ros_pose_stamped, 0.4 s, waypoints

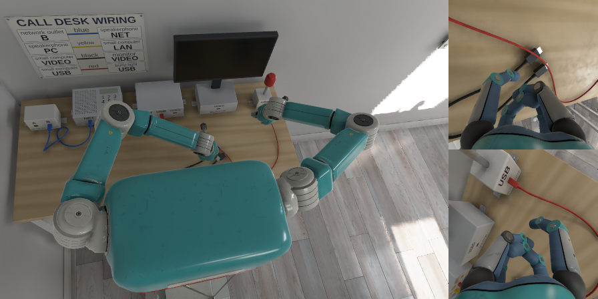R 461 -376 99, 40 -10 -91, -89 22 -41, 0, tips 0 13 105, 22 0 123, 0 -16 78, -22 0 123. L 340 -133 61, 23 -28 -93, 62 -70 36, 0, tips 0 -13 104, 17 0 123, 0 15 78, -16 0 123. Base. Camera -165 91 1196, 40 -22 -89, -21 -97 15
right_pose: {position: {x: 0.4614, y: -0.3755, z: 0.0995}, orientation: {x: -0.604, y: 0.769, z: -0.165, w: 0.128}}
right_gripper: {position: 0.0000}
right_thumb: {thumb_x: 0.0000, thumb_y: 0.0128, thumb_z: 0.1053}
right_index: {index_x: 0.0221, index_y: 0.0000, index_z: 0.1230}
right_middle: {middle_x: 0.0000, middle_y: -0.0155, middle_z: 0.0777}
right_ring: {ring_x: -0.0218, ring_y: 0.0000, ring_z: 0.1230}
left_pose: {position: {x: 0.3398, y: -0.1330, z: 0.0609}, orientation: {x: 0.919, y: 0.348, z: 0.058, w: 0.175}}
left_gripper: {position: 0.0000}
left_thumb: {thumb_x: 0.0000, thumb_y: -0.0131, thumb_z: 0.1039}
left_index: {index_x: 0.0167, index_y: 0.0000, index_z: 0.1234}
left_middle: {middle_x: 0.0000, middle_y: 0.0154, middle_z: 0.0779}
left_ring: {ring_x: -0.0164, ring_y: 0.0000, ring_z: 0.1231}
base: {forward: 0.0000, left: 0.0000, turn_left: 0.000}

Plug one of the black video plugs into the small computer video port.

right_pose: {position: {x: 0.4068, y: -0.3218, z: 0.1035}, orientation: {x: -0.513, y: 0.834, z: -0.174, w: 0.106}}
right_thumb: {thumb_x: 0.0000, thumb_y: 0.0160, thumb_z: 0.1022}
right_index: {index_x: 0.0220, index_y: 0.0000, index_z: 0.1230}
right_middle: {middle_x: 0.0000, middle_y: -0.0173, middle_z: 0.0792}
right_ring: {ring_x: -0.0221, ring_y: 0.0000, ring_z: 0.1232}
left_pose: {position: {x: 0.3375, y: -0.1528, z: 0.0434}, orientation: {x: 0.916, y: 0.356, z: 0.062, w: 0.178}}
left_thumb: {thumb_x: 0.0000, thumb_y: -0.0161, thumb_z: 0.1026}
left_index: {index_x: 0.0166, index_y: 0.0000, index_z: 0.1235}
left_middle: {middle_x: 0.0000, middle_y: 0.0168, middle_z: 0.0787}
left_ring: {ring_x: -0.0163, ring_y: 0.0000, ring_z: 0.1231}
base: {forward: 0.0002, left: 0.0000, turn_left: 0.000}
